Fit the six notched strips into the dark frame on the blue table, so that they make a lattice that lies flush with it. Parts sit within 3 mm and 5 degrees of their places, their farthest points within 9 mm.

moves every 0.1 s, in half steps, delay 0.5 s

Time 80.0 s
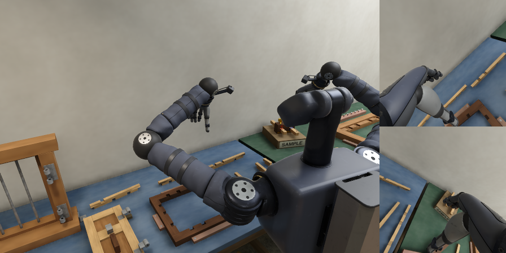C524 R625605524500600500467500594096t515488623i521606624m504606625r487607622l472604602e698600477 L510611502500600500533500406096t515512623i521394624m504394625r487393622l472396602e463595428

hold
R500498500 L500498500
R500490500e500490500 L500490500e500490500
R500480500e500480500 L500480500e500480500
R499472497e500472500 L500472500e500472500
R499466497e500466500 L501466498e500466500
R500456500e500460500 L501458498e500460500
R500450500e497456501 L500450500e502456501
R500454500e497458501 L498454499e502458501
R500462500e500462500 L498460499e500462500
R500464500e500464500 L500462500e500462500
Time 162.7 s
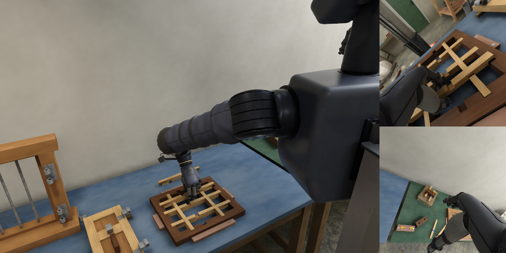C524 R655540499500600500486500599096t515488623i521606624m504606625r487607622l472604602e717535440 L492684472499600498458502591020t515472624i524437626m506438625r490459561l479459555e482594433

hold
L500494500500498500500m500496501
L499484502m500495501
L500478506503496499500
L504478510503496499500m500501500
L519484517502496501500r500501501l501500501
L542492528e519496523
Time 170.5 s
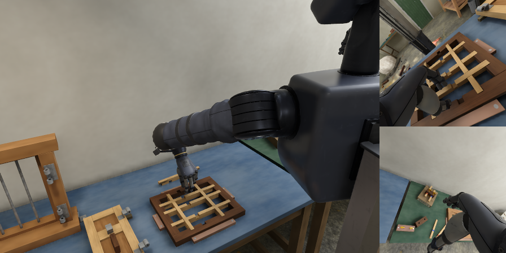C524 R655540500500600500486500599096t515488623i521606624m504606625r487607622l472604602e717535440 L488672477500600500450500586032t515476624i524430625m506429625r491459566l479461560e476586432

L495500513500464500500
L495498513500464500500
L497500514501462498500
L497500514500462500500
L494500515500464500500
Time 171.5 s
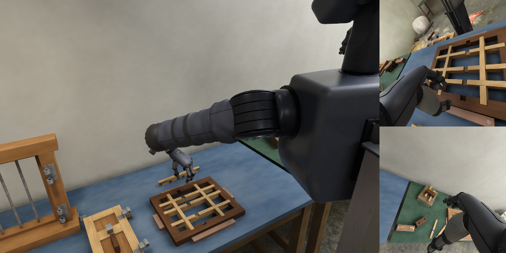C524 R655540499500600500486500599096t515488623i521606624m504606625r487607622l472604602e717535440 L486668484500600499407500536031t515476624i524430625m506430625r491459566l479461560e473588427

L495500513500462500500
L497500514501464498500
L496500516503464499500
L494500515502464501500
L495500513500464500500
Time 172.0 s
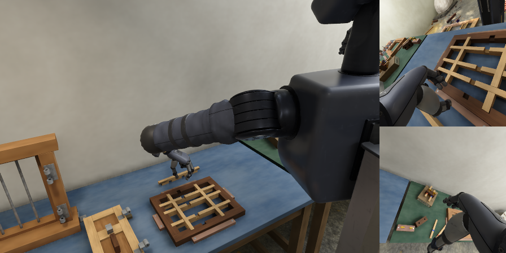C524 R655540499500600500487500599096t515488623i521606624m504606625r487607622l472604602e717535440 L485668488500600499400500501031t515476624i524430625m506430625r491459566l479461560e470587422

L497500514500462500500e487490484
L497500514500462500500
L496498516500464500500
L494500515500464500500
L495500513500464500500
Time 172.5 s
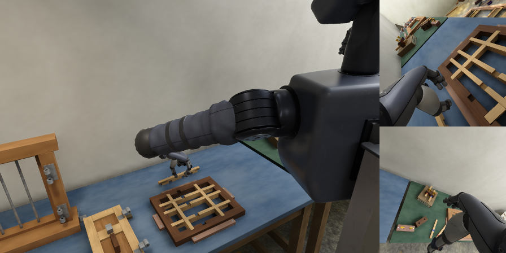C524 R655540499500600500486500599096t515488623i521606624m504606625r487607622l472604602e717535440 L484669492500600500406500467031t515476624i524430625m506430625r491459566l479461560e467587417

L497500514502464501500
L497500514502462501500
L495502513500462500500
L494500515500462500500
L495500513500464500500
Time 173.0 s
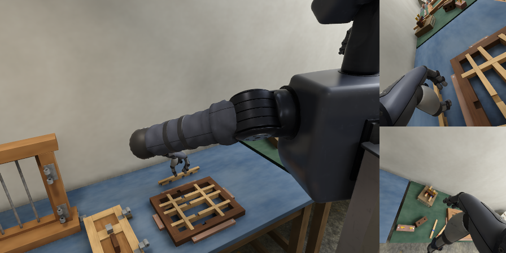C524 R655540499500600500486500599096t515488623i521606624m504606625r487607622l472604602e717535440 L482669496500600499423500436031t515476624i524430625m506430625r491459566l479461560e464585413

L497500514500464500500e494478508
L497500514500462500500e497478514
L496498516500462500500
L497500514498462499500
L497502514498462499500
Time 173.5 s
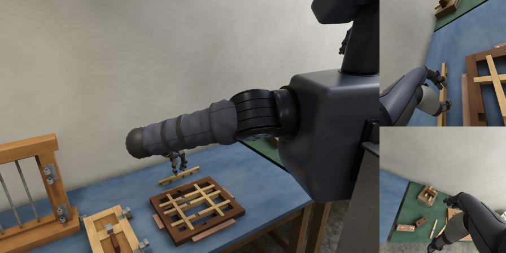C524 R655540499500600500486500599096t515488623i521606624m504606625r487607622l472604602e716535440 L481669500500600500451500413031t515476624i524430625m506430625r491459566l479461560e462582411

L496500516500462500500
L494500515500462500500
L494500515502462501500
L494500515502462501500
L494500515500462500500
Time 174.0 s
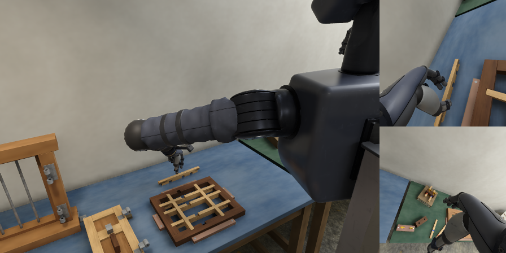C524 R655540499500600500487500599096t515488623i521606624m504606625r487607622l472604602e717535440 L480669504500600500484500401031t515476624i524430625m506430625r491459566l479461560e462579414

L494500515500462500500
L497502514499462502500
L497500514499464502500
L497504512500468500500
L496514509500478500500
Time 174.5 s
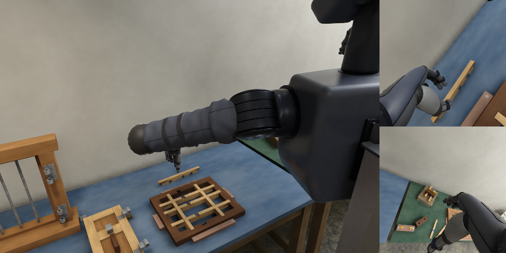C524 R655540499500600500487500599096t515488623i521606624m504606625r487607622l472604602e717535440 L479669508500600500519500402031t515476624i524430625m506430625r491459566l479461560e465584415

L498524506500488500500
L499518502
L501508498
hold
hold
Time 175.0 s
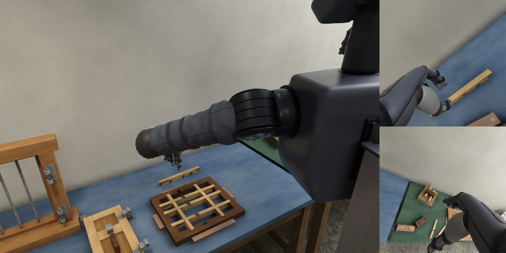C524 R655540499500600500487500599096t515488623i521606624m504606625r487607622l472604602e717535440 L478670512500600500550500413031t515476624i524430625m506430625r491459566l479461560e469589419

L500510500
L500524500
L502538501e513512512
L502544501
L500536500
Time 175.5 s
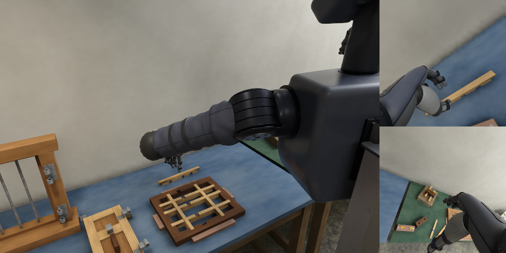C524 R655540499500600500486500599096t515488623i521606624m504606625r487607622l472604602e717535440 L478673512500600500553500415031t515476624i524430625m506430625r491459566l479461560e471591420

L501528498
hold
L501504498
hold
Lt500496500i500504500m500504500
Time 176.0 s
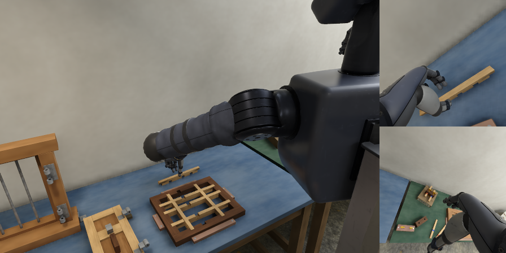C524 R655540499500600500487500599096t515488623i521606624m504606625r487607622l472604602e717535440 L478681512500600500552500415031t515476624i524430625m506430625r491459566l479461560e474595422

Lt500495500i500505500m500505500
Li500505500m500505500
Lt500496500i500505500m500505500
Lt500496500i500505500m500505500
Li500505500m500505500
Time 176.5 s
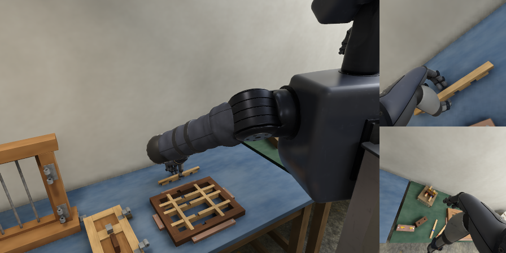C524 R655540499500600500486500599096t515488623i521606624m504606625r487607622l472604602e717535440 L478684512500600500552500415030t515476624i524431625m506431625r491459566l479461560e475596422

Lt500496500i500505500m500505500
Lt500496500i500505500m500505500
Lt500501500i500506500m500501500
Lt500497499i499502499m500502499
Lt500494499r500500498l500499498
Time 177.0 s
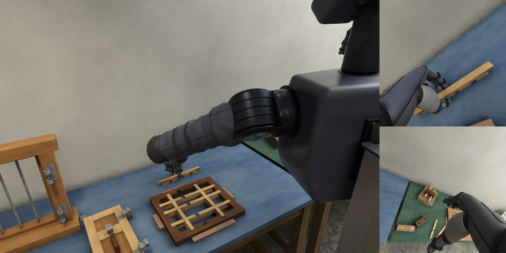C524 R655540499500600500486500599096t515488623i521606624m504606625r487607622l472604602e717535440 L478684512500600500552500415015t515469624i524439625m506439625r491459566l479461560e475596422

Lt501492498i499501499m500503499r500500497
Ll501500497
Lt501495499r499500497l500500498
hold
L500498500
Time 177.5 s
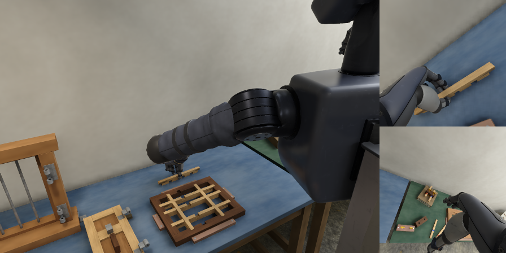C524 R655540499500600500486500599096t515488623i521606624m504606625r487607622l472604602e717535440 L478684512500600500552500415012t515469625i524442625m506442625r491459566l479461559e475596422

L500488500t500495499i500503499r500499499l500499499
L499472502
L500454500
L501444498
L500450500
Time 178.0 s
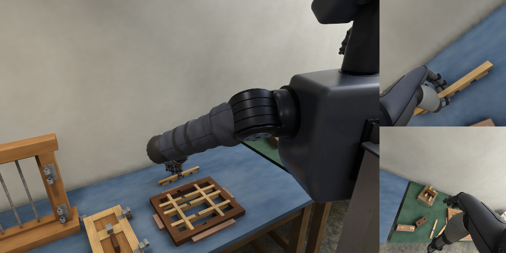C524 R655540499500600500487500599096t515488623i521606624m504606625r487607622l472604602e717535440 L478684512500600500552500415011t515468625i524442626m506442626r490460562l478461556e475596422

L500464500
L500482500
hold
hold
hold
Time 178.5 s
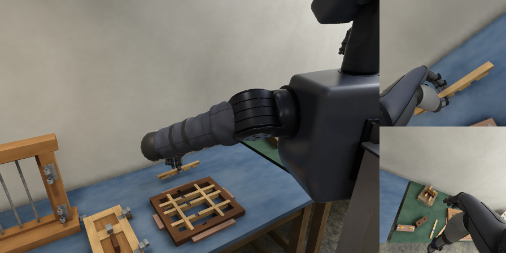C524 R655540499500600500486500599096t515488623i521606624m504606625r487607622l472604602e717535440 L478672512500600500553500415011t515468625i524442626m506442626r490459561l478460555e470591420

L501498492500494500500
L503498482500488500500
L506500470500480500500
L508500460500472500500e493500486
L504500454500466500500
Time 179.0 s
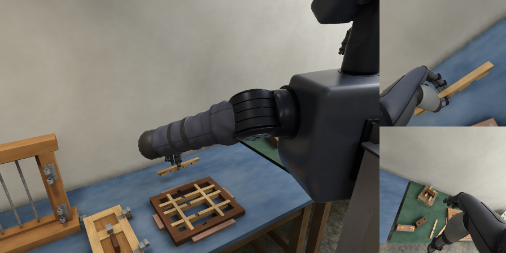C524 R655540499500600500486500599096t515488623i521606624m504606625r487607622l472604602e717535440 L478670512500600500553500415011t515468625i524442626m506442626r490459561l478460555e470590420

L503500451498466499500
L504500448498466499500
L502498449500464500500
L500500446500464500500
L500500446498464499500
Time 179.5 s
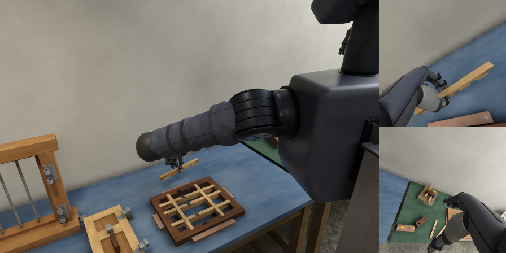C524 R655540499500600500487500599096t515488623i521606624m504606625r487607622l472604602e716535440 L479670504500600501570500428011t515468625i524442626m506442626r490459561l478460555e468590416

L500500448498466499500
L502500449498466499500
L503500450498464499500e497500490
L503500450500464500500e497500490
L505498450500466500500e499504491
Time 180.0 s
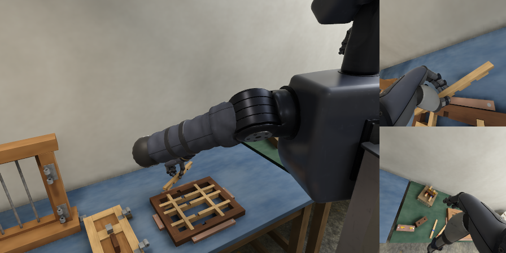C524 R655540499500600500486500599096t515488623i521606624m504606625r487607622l472604602e716535440 L479670489501600501590500456011t515468625i524442626m506442626r490459561l478460555e466592411

L510500450498466499500e501506492
L513500451498466499500
L517500453498464499500
L523500455498464499500
L528500458498466499500
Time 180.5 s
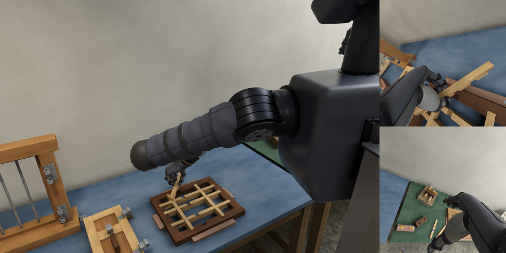C524 R655540499500600500486500599096t515488623i521606624m504606625r487607622l472604602e717535440 L480670475501600501599499488011t515468625i524442626m506442626r490459561l478460555e466592407

L535500458498466499500
L538500459500466500500
L540508465500466500500
L539518468498470499500
L525526482498482499500
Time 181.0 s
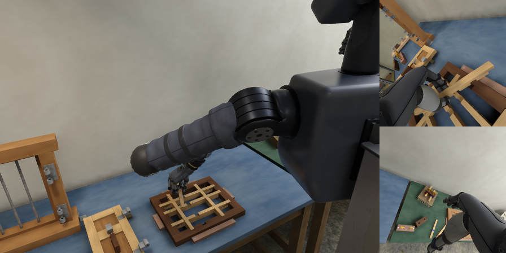C524 R655540499500600500487500599096t515488623i521606624m504606625r487607622l472604602e717535440 L485670462501600500598499521011t515468625i524442626m506442626r490459561l478460555e467595405

L512532492
L503522497500498500500
hold
hold
hold
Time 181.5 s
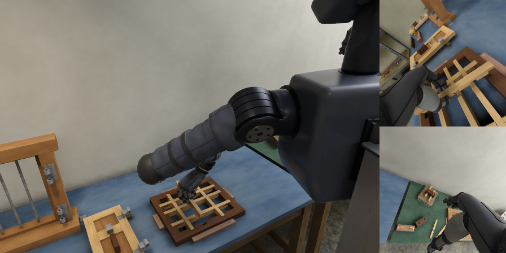C524 R655540499500600500487500599096t515488623i521606624m504606625r487607622l472604602e717535440 L494673453501600500588499547011t515468625i524442626m506442626r490459561l478460555e471602404

L500502500
L501506498501500503500
hold
hold
hold
L500502500
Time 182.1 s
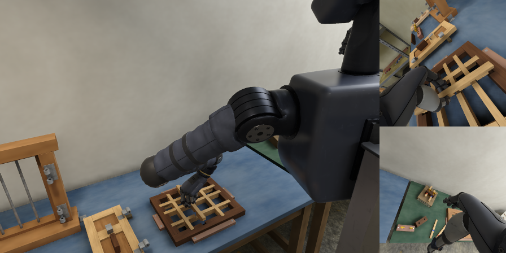C524 R655540499500600500486500599096t515488623i521606624m504606625r487607622l472604602e717535440 L495676453501600500588499548011t515468625i524442626m506442626r490459561l478460555e472604404

L500504500
L500512500
L500518500e500500504
L500520500
L500522500
L501522498
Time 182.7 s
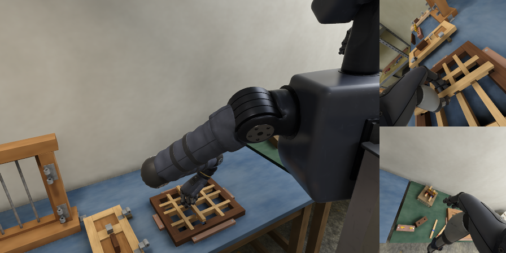C524 R655540499500600500486500599096t515488623i521606624m504606625r487607622l472604602e717535440 L495677453500600501588499548011t515468625i524442626m506442626r490459561l478460555e473604404

L499520497
L498516499
Lt501494498i500501500l501500499
hold
hold
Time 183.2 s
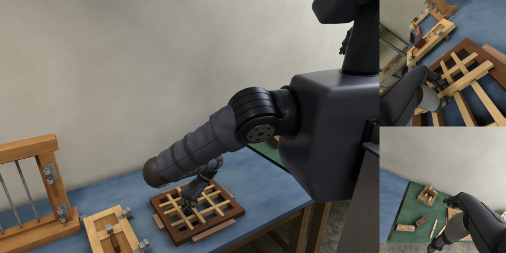C524 R655540499500600500486500599096t515488623i521606624m504606625r487607622l472604602e717535440 L495681453500600501588500548011t515468625i524443625m506443625r490459561l478460555e474605405

L499508497
hold
hold
L500508500
hold
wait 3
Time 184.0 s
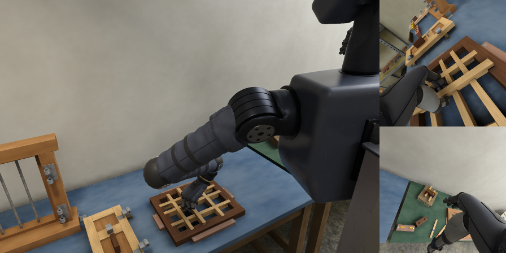C524 R655540499500600500487500599096t515488623i521606624m504606625r487607622l472604602e717535440 L495683453500600501588499548011t515468624i524442626m506443625r490459561l479460555e474606405

L498504499t501496499m500502499
Lt500499500i500501500m500501500
Lt500501500i500499500m500499500
Lt500502500i500497500m500498500
Lt500503500i500496500m500496500
Lt500504500i500495500m500496500
Li500497500
Lt500501500i500496500m500496500r500500502l500500502
L500496500t500498500i500498500l500501502
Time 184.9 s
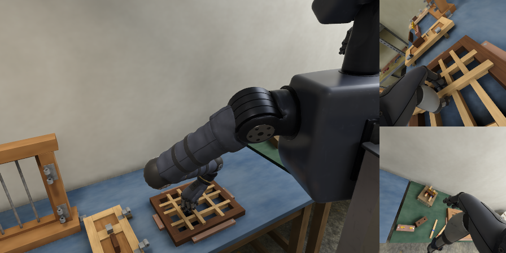C524 R655540499500600500486500599096t515488623i521606624m504606625r487607622l472604602e717535440 L495684452500600501588499548013t515469624i524441626m507442625r490459561l479460555e474606405

L500484500l500502503
L501472503i499500500r500500502l500501503
L508466512r500500502l500500502
L512470522
L514490523r500501501l501500501
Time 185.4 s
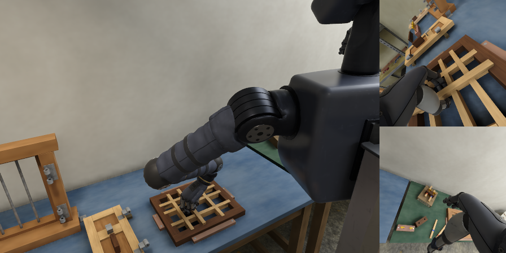C524 R655540499500600500487500599096t515488623i521606624m504606625r487607622l472604602e716535440 L495684452500600501588499548022t515473624i524435626m507436625r490459562l479460556e474606405

L512510518r500501501
L507522509
L501524503501500498500r500500501
L500518500
Li501500500
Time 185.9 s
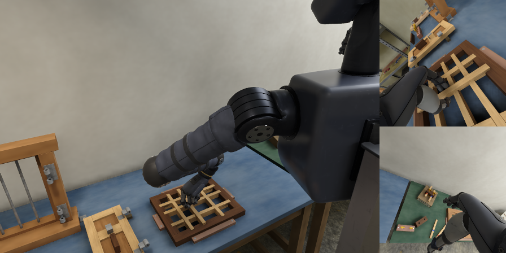C524 R655540499500600500486500599096t515488623i521606624m504606625r487607622l472604602e716535440 L497677456500600501588499548021t515471624i523435626m507435625r490459565l478461559e475605407

hold
L502514501
L502512501
L502498501
L502478501t500505500i501495500m499494501
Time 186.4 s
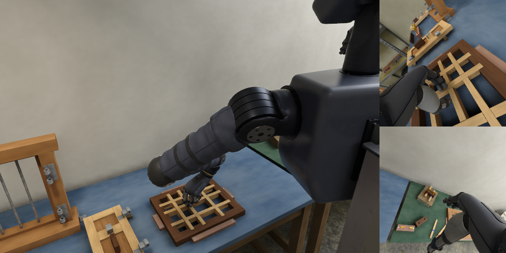C524 R655540499500600500486500599096t515488623i521606624m504606625r487607622l472604602e717535440 L498679457500600501588500548021t515471624i523435625m507435625r490460566l479461560e476607408

L495448496t500513500i500487500m499486500e478476495
L489426489t500514500i500486500m500487500e469464492
L474418474e458454476
L458420459e450440464
L452426452e448432457
